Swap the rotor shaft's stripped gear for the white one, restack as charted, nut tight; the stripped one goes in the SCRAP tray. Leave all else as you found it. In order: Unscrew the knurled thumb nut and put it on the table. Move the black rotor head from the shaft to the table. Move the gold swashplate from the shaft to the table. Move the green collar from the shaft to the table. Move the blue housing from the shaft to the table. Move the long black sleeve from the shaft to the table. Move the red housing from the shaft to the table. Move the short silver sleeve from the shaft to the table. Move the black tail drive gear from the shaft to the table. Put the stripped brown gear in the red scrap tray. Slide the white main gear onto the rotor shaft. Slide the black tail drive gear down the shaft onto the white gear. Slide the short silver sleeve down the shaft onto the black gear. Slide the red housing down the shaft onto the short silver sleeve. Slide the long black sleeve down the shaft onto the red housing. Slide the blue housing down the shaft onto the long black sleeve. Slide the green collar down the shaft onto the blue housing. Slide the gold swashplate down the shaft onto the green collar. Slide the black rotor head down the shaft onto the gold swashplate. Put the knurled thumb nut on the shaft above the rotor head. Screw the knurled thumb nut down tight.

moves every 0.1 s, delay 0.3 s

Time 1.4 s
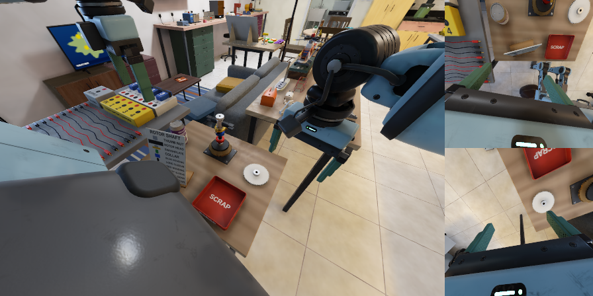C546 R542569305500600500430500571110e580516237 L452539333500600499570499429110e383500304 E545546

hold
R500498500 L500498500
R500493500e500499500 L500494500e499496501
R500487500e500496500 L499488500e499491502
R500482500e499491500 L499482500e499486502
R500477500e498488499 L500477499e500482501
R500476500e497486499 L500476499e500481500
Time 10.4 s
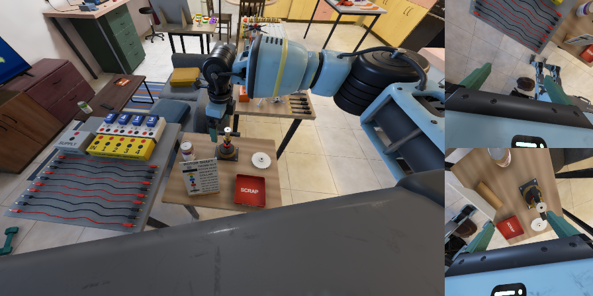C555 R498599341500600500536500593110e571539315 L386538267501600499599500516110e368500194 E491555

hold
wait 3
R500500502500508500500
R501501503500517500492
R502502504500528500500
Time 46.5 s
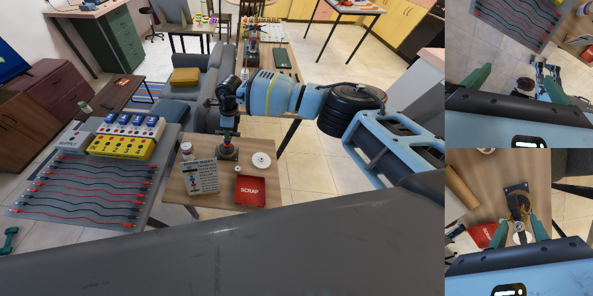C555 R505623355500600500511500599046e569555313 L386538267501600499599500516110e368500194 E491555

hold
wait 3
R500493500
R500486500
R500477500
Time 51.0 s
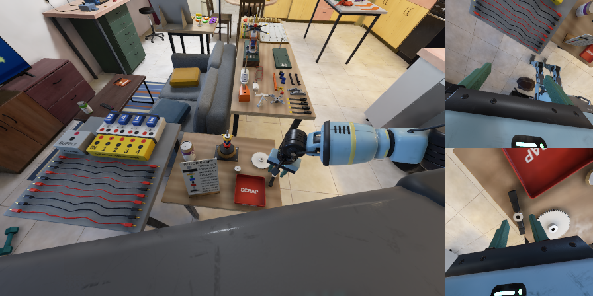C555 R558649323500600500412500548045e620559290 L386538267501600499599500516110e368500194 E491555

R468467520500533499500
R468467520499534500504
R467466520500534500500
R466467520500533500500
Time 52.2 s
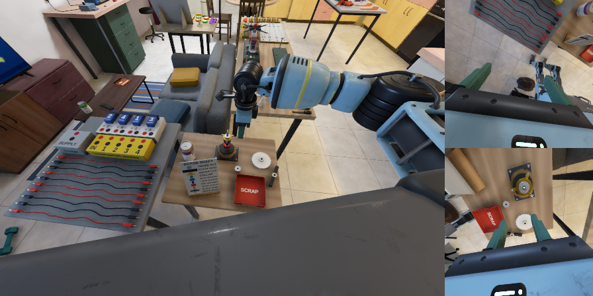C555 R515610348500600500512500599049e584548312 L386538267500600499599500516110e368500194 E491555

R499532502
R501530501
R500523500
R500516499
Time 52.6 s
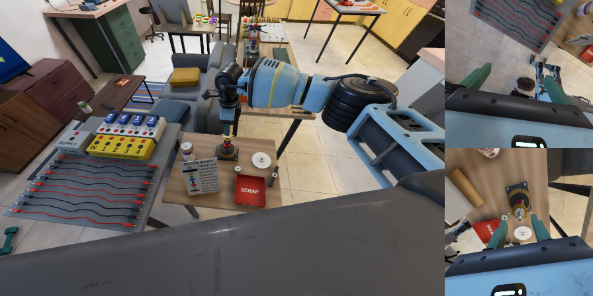C555 R505616355500600500512500599049e571551314 L386538267500600499599500516110e369500194 E491555

R500507500
hold
R500500500
hold
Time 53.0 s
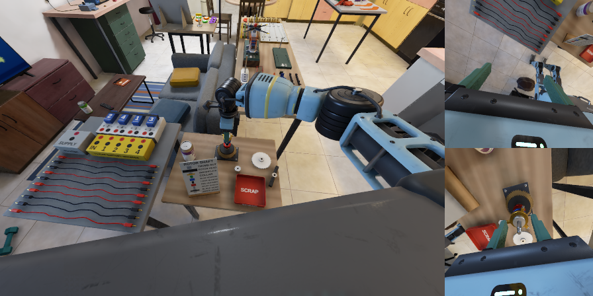C555 R505626355500600500512500599049e569557313 L386538267501600499599500516110e369500194 E491555

hold
R501500500
R501501500500500500462
hold
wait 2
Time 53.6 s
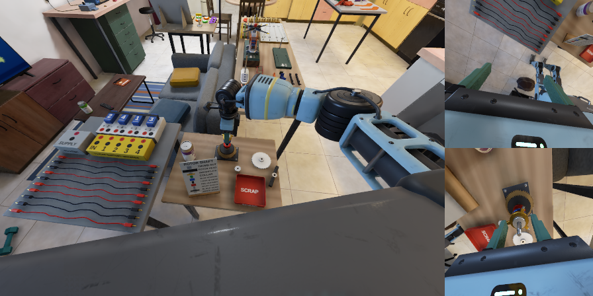C555 R505627355500600500512500599049e569557313 L386538267501600499599500516110e368500194 E491555

hold
hold
R500500500500500500514
hold
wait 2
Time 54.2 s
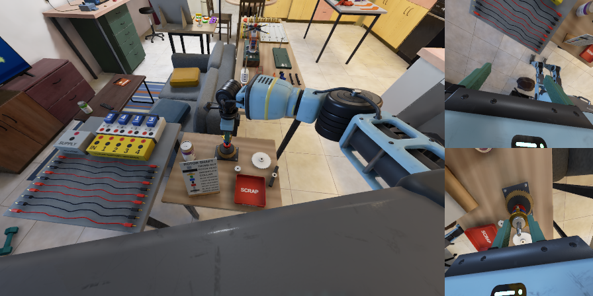C555 R505627355500600500512500599036e569557313 L386538267501600499599500516110e368500194 E491555

R500499500
R500498500
R500497500500500500461
hold
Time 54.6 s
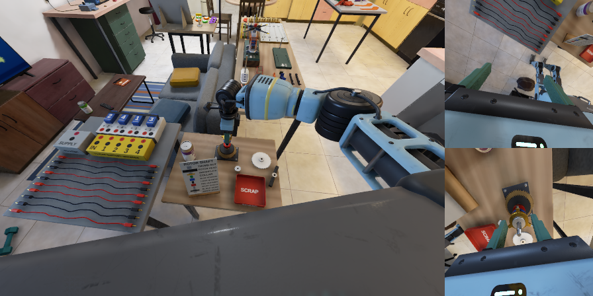C555 R505627355500600500512500599050e569557313 L386538267501600499599500516110e368500194 E491555

hold
hold
hold
hold
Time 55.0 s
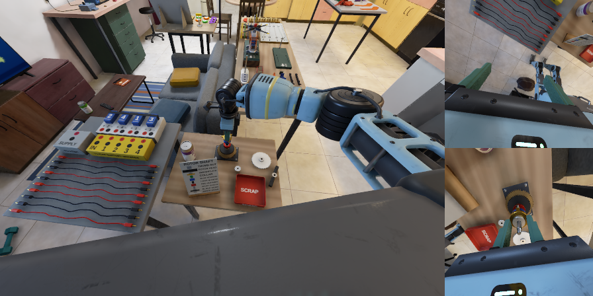C555 R505626355500600500512500599025e569557313 L386538267501600499599500516110e368500194 E491555

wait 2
R500491500
R500480500
R500468500
R502461501
R515465504
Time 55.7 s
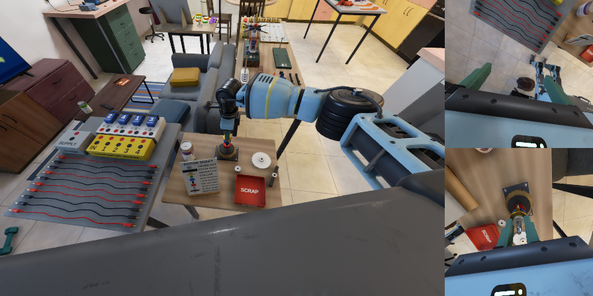C555 R505625355500600500512500599023e570556313 L386538267501600499599500516110e368500194 E491555

R531477508
R543496511499500500500
R547512512
R546526511
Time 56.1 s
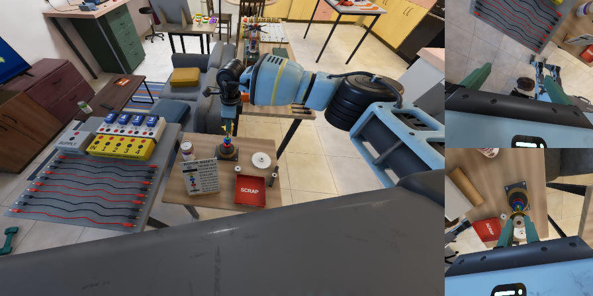C555 R506612355500600501512499599023e574549314 L386538267501600499599500516110e369500194 E491555

R543533511
R541535511
R541535511
R541535510
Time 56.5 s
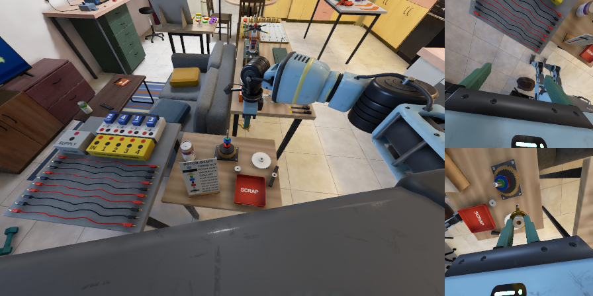C555 R527614360500600499512501599023e586550311 L386538267501600499599500516110e368500194 E491555

R541536510
R538537510
R534539509501501500500
R524541506
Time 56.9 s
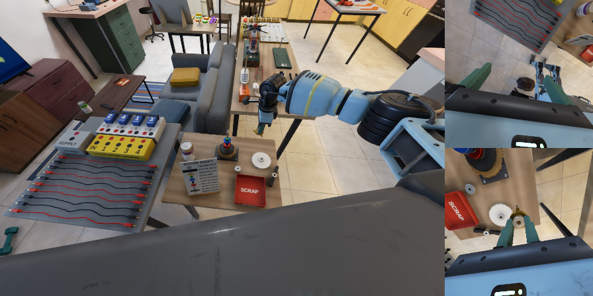C555 R545630365500600499512501599023e594557308 L386538267501600499599500516110e368500194 E491555

R513541504
R504534502
R501526500
R500517500
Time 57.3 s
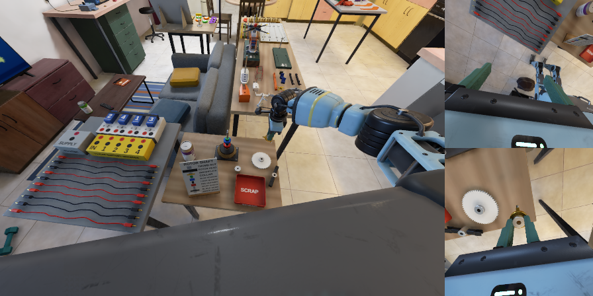C555 R559647369500600500513500599023e595565305 L386538267501600499599500516110e368500194 E491555

R500512500
R500506500
hold
hold
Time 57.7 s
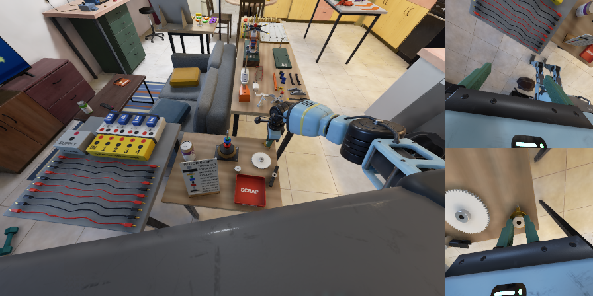C555 R560658369500600500513500599023e589571305 L386538267501600499599500516110e369500194 E491555

hold
R500503499
R500500499500500500523
hold
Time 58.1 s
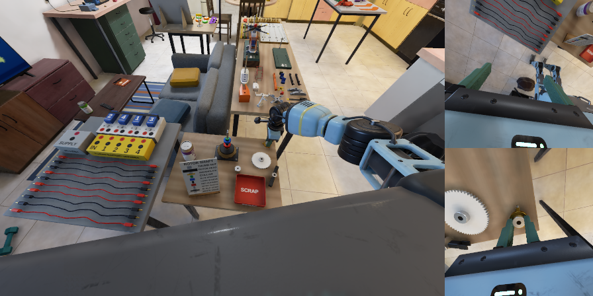C555 R560659370500600500513500599023e589572305 L386538267501600499599500516110e369500194 E491555

R500499500
hold
R500497500
R500490500
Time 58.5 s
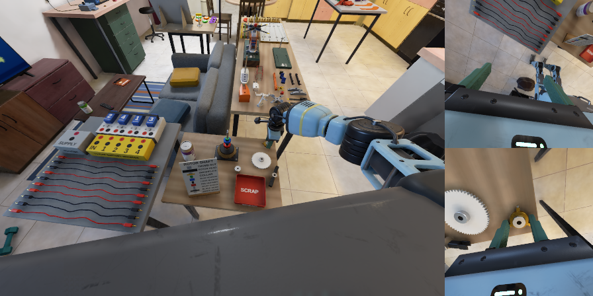C555 R560659369500600500513500599046e589571305 L386538267501600499599500516110e368500194 E491555

R499480500e509485502
R492468497500500503500
R483461493501500509500
R468464487502500519500
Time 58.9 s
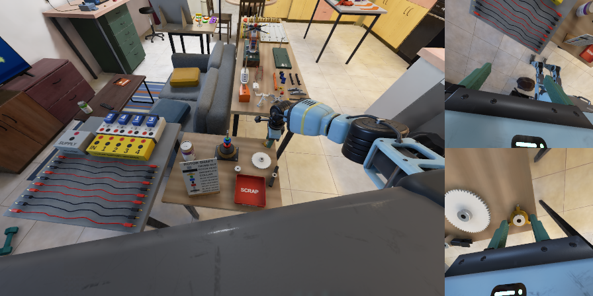C555 R560656369500600500513500599046e590570305 L386538267501600499599500516110e368500194 E491555

R455470482503500528497
R448473479504500532500
R447473479504500532500
R451473480504500530500
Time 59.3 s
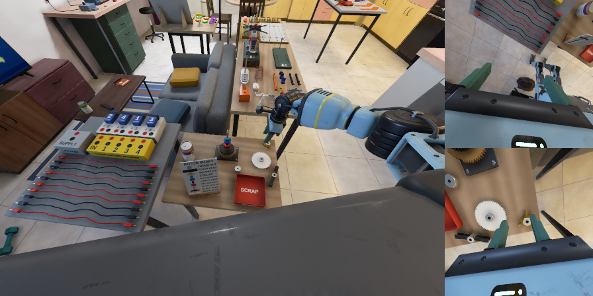C555 R550641365480598503513500599045e601563303 L386539267501600499599500516110e368500194 E491555

R457476482503500527500
R468482486502500521500
R478488491502500514500
R489494496501500507500
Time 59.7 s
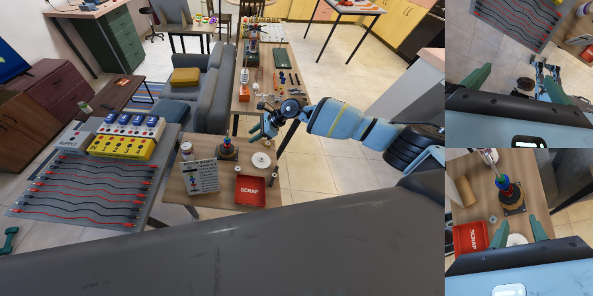C555 R529629356440579508513500599043e611567295 L386538267501600499599499516110e368500194 E491555

hold
hold
hold
hold
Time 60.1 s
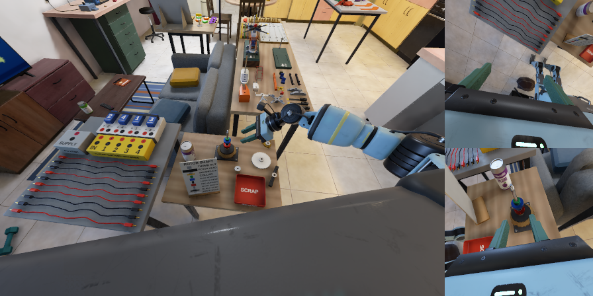C555 R521625353427568510513500599043e613571292 L386538267501600499599500516110e368500194 E491555

R492502501500499501500
R483505502
R475507503500500500500
R472507504
R474507504e481502512
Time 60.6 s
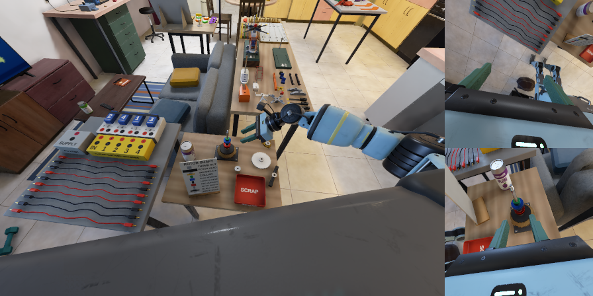C555 R520625353426567509512500599043e612572292 L386538267500600499599500516110e368500194 E491555

R478507502
R484505502
R488504501
R494502501
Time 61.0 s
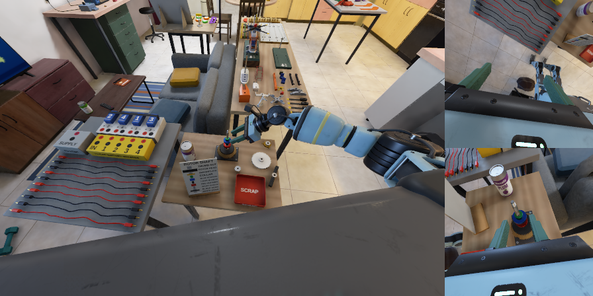C555 R510628354426567509512500599043e604574297 L386538267500600499599500516110e368500194 E491555

hold
R500500500
hold
hold
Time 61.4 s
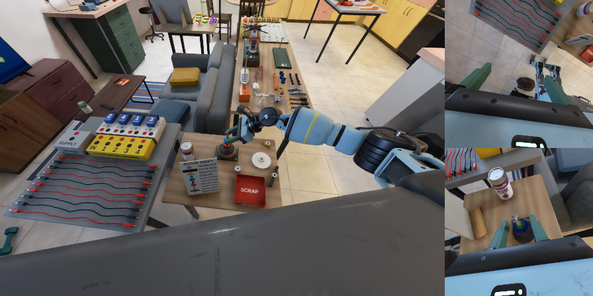C555 R503629355426567509512500599043e600575299 L386538267500600499599500516110e369500194 E491555

R500499500
R501498501500500500467
R501498501
hold
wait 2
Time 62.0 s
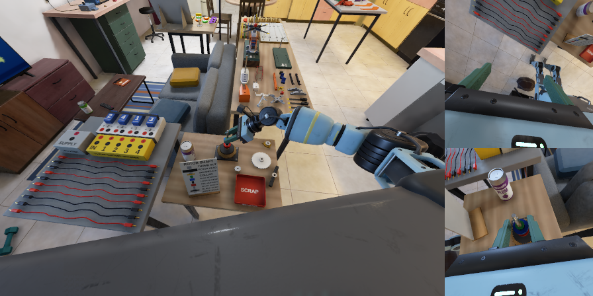C555 R503629355426567509512500599034e600574299 L386538267501600499599500516110e368500194 E491555

hold
R500493500
R500486500
R500478500
R500473500
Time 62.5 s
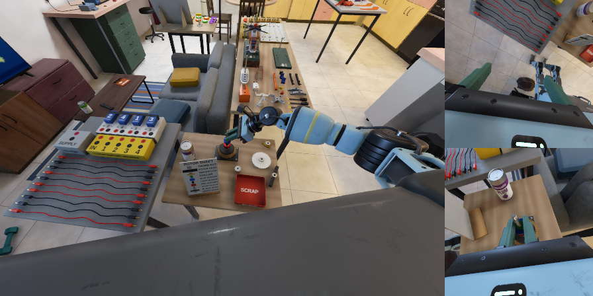C555 R503629355426567509512500599018e600574299 L386538267501600499599500516110e368500194 E491555

R500468500
R501467502
R507472511500502500500
R513482521499505500500
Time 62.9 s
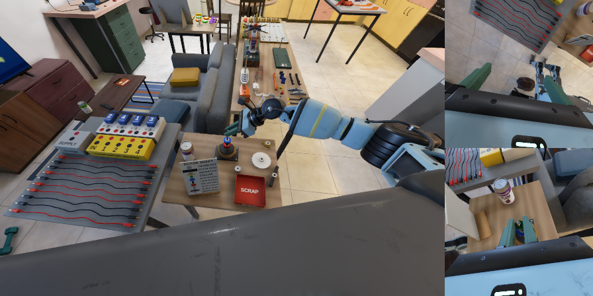C555 R503618355426567509512500599018e602570300 L386538267501600499599500516110e368500194 E491555

R516505527500507500500
R516527527500508500500
R514541523500508500500
R512544520501508500500
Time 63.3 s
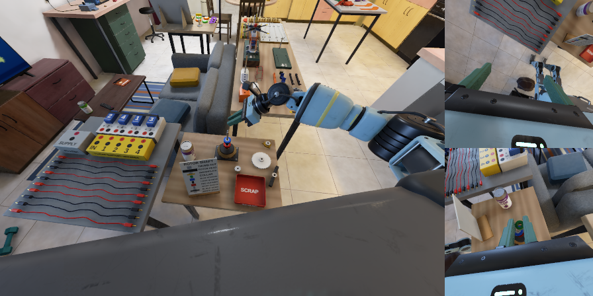C555 R507609361427567513517500599018e604565301 L386538267501600499599500516110e368500194 E491555

R511547518501508500500
R511546517500508500500
R509545514500507500500
R507543511501505500500
